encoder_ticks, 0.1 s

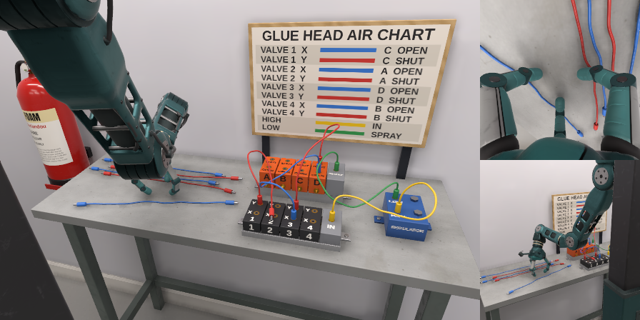R joints -20 24 72 37 -108 74, 453 199 17, 5 0 -100, 69 -72 3, 62, tips 0 -40 146, 34 20 146, -34 20 146. Torso joints 766. Base. Camera -189 -326 534, 80 35 -48, 37 -93 -5
1824,2323,2873,2473,815,2888,62,0,-40,146,34,20,146,-34,20,146,766,0,0,2048

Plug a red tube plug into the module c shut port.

1824,2323,2875,2474,813,2889,62,0,-39,146,34,20,146,-34,20,146,766,0,0,2048
